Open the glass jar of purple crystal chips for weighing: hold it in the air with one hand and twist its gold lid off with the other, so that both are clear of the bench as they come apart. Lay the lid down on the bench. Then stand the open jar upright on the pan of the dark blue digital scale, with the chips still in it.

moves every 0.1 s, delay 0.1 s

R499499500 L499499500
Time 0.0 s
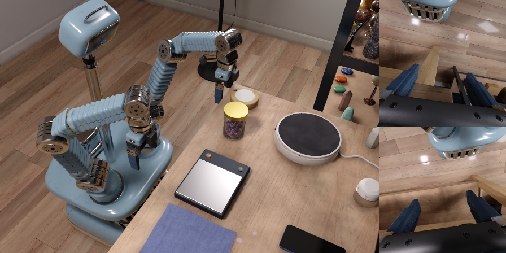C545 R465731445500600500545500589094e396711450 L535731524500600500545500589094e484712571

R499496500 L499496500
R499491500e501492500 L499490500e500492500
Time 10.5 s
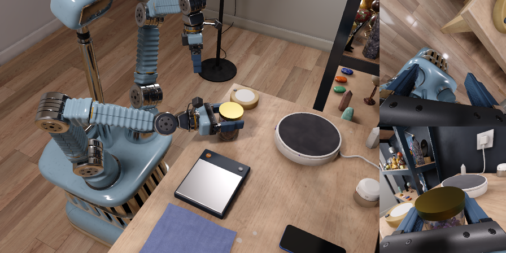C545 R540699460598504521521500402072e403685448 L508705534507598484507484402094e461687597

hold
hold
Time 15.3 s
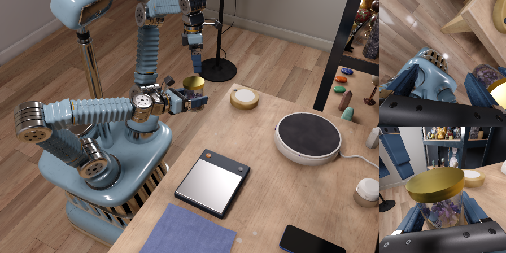C545 R510714502582520554557484419070e388690442 L508705534507598484507483402094e461687597

R496518504499499500500 L495497481500504500500
R497507503 L493496468501506499500
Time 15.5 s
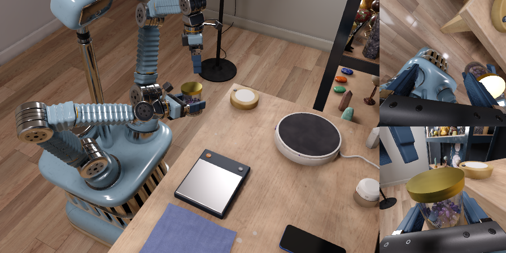C545 R509721503581520555558483420070e389690442 L508705532507598484506484402094e461687596

L491496457501508498500
L490497451501510498500
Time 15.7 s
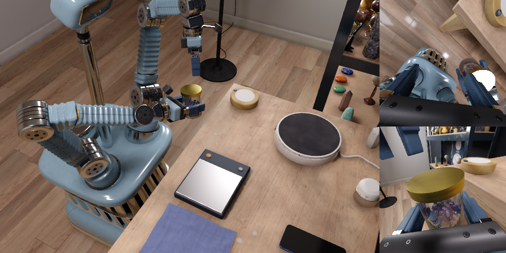C545 R509723504581521555559483421070e390689443 L507704527507599484502484401094e464686593

R499498500 L491498451500510498500
L492502458500508499500
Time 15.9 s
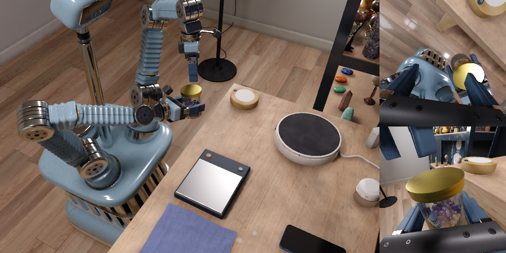C545 R509723504581521555559483421070e390689443 L505704517507599485496485401094e468685587

L494507467500506499500
L497512480
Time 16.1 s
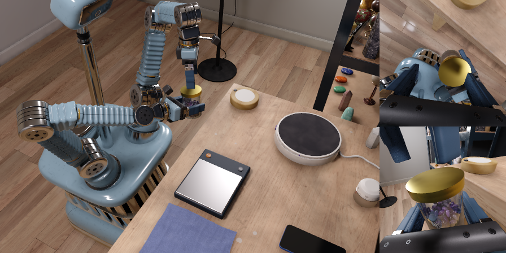C545 R509723504581521555559483421070e390689443 L504704508507599485490486402094e471684582

L499513489499502500500
L499511496
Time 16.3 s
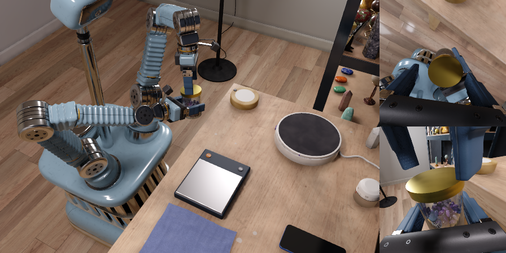C545 R509723504581521555559483421070e390689443 L503707504507599485487486402094e472684579

L499507498
L499503500
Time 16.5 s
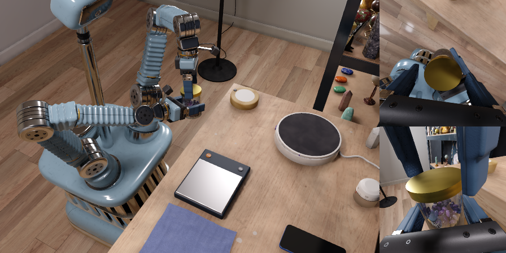C545 R509723504581521555559483421070e390689443 L503709503507599484486485402094e472684579

hold
L500499501
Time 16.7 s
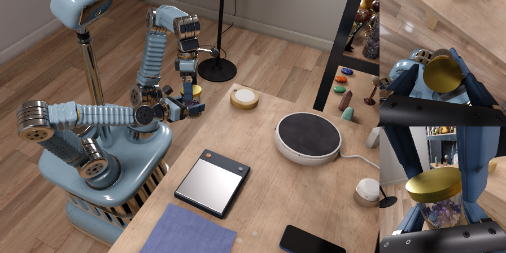C545 R509723504581521555559483421070e390689443 L503710502507598484486485402094e472684580

hold
hold
L499499500500500499460
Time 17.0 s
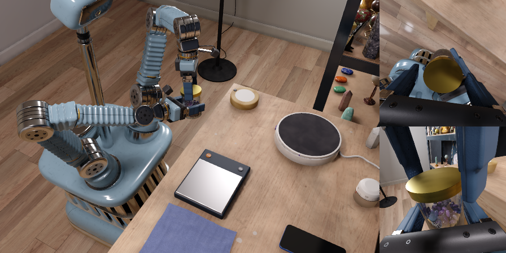C545 R509723504581521555559483421070e390689443 L503710502507598484486485402094e472684580

L499499500500500499460
L499498501500500500460
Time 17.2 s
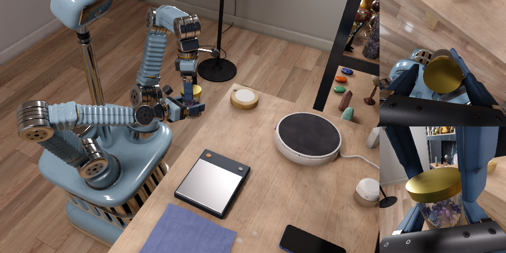C545 R509723504581521555559483421070e390689443 L503711502507598484486485402087e472684580

L499498501500500500460
L499498501500500500490
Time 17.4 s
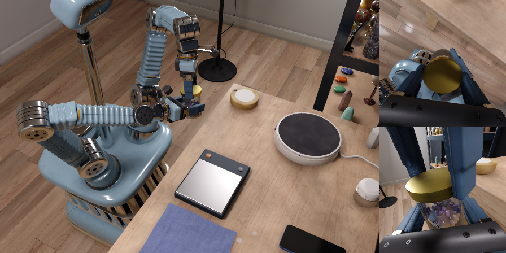C545 R509723504581521555559483421070e390689443 L503711502507598484486485402073e472684580

L499498500500500500490
L499498501500496501490
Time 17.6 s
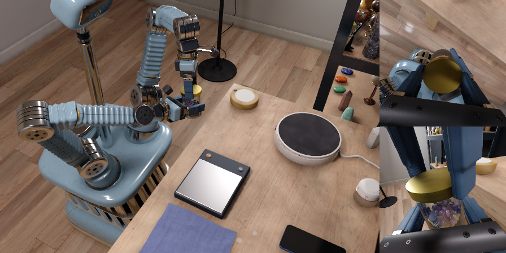C545 R509723504581521555559483421070e390689443 L503711502507598484486485402073e472684580

L499498501499489502500
L499498501498476504500
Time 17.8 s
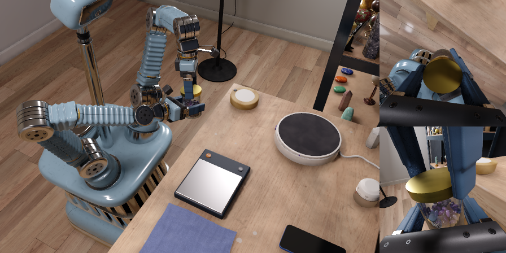C545 R509723504581521555559483421070e390689443 L503711502507598484487485402073e472684580

L499498500497462506500
L499498500496451508500
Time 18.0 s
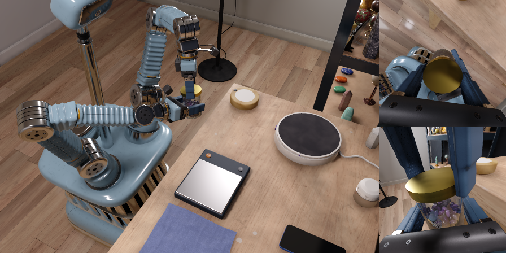C545 R509723504581521555559483421070e390689443 L503711502507598484501484401073e472684580

L499498501496446509500
L499497501496444509500
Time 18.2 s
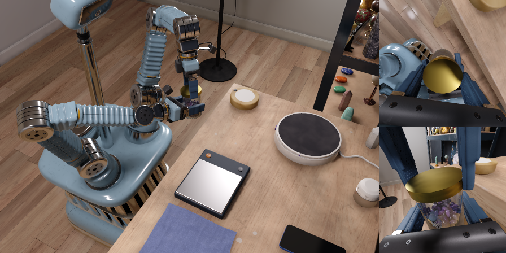C545 R509723504581521555559483421070e390689443 L503711502507598484532482407073e472684580

L499497501496442510500
L499498500495441510500
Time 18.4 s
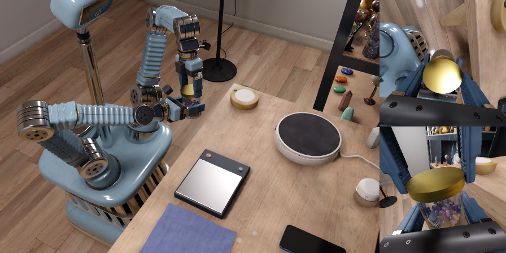C545 R509723504581521555559483421070e390689443 L503710502507598484565483426073e472684580

L499498500495441509500
L499497500496442509500
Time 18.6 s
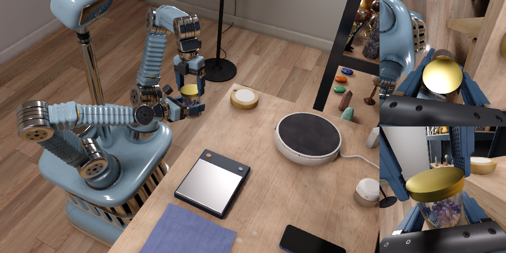C545 R509723504581521555559483421070e390689443 L503710502507599484589487457073e472684580

L499497500496443509500
L500498501495442509500
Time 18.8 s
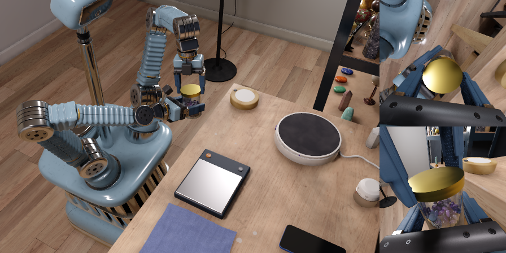C545 R509723504581521555559483421070e390689443 L503710502507599485599492494073e472684580

L500498501495442509500
L500497501495442509500
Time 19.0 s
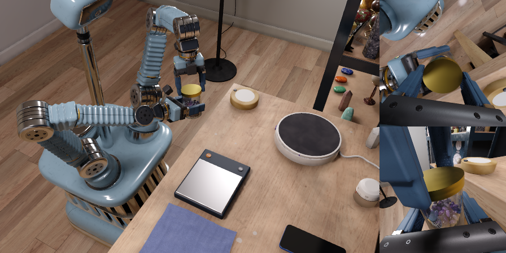C545 R509723504581521555559483421070e390689443 L503710502507599485595498532073e472684579

L500497500495443509500
L500497500495442509500
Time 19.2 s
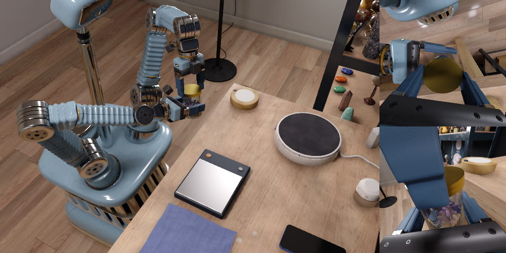C545 R509723504581521555559483421070e390689443 L503710502507599484575505566073e472684579

L500497500496441509500
L500497501496442509500
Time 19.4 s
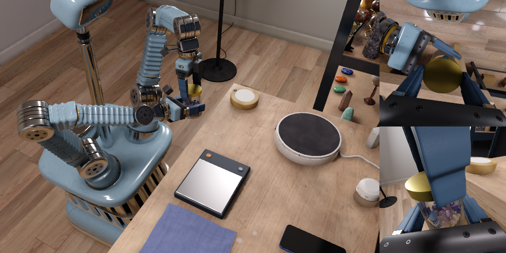C545 R509723504581521555559483421070e390689443 L503710502507599484544511589073e472684579

L500497501496443508500
L500497501495442508500
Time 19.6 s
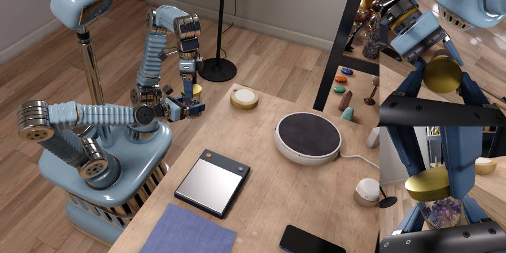C545 R509723504581521555559483421070e390689443 L503710502506599485506515599073e472684579

L500497501496442508500
L500498501496441509500
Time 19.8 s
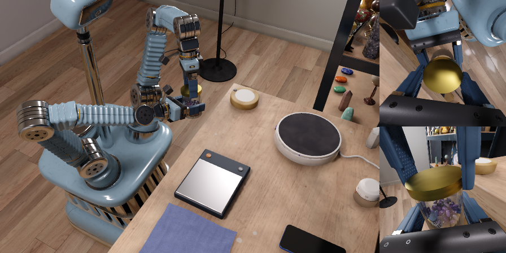C545 R509723504581521555559483421070e390689443 L503710502507599484468517593073e472684579

L500498501496442509500
L500497501496444508500
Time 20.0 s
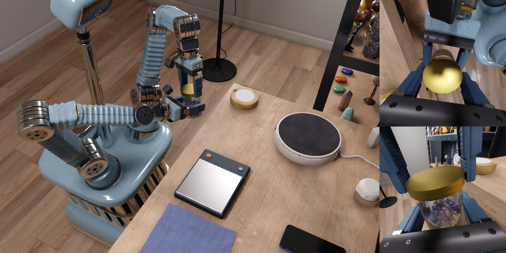C545 R509723504581521555559483421070e390689443 L503710502507599484434516573073e472684579

L500497501496445508500
L500497501497453507500
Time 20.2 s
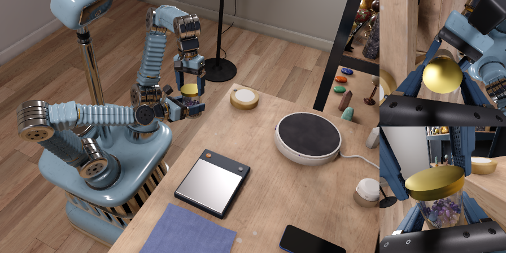C545 R509723504581521555559483421070e390689443 L503710502507598484411513543073e472684579

L500498501498465505500
L499498501499479503500
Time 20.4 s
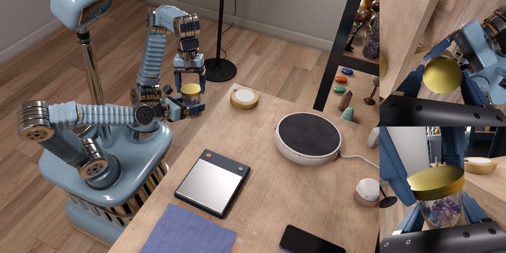C545 R509723504581521555559483421070e390689443 L503710502507598484401509511073e472684579

hold
hold
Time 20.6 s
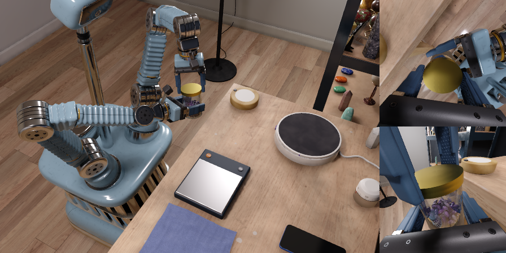C545 R509723504581521555559483421070e390689443 L503709502507599484400506494073e472684579

L499498501500500500500
hold
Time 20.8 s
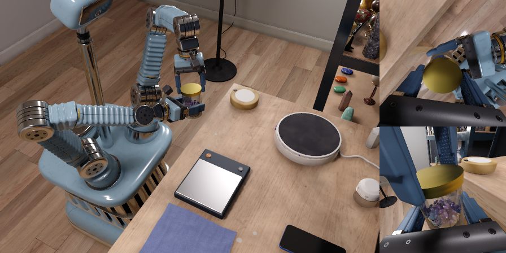C545 R509723504581521555559483421070e390689443 L503709502507599484400506492073e472684579

hold
L499499500500500500515
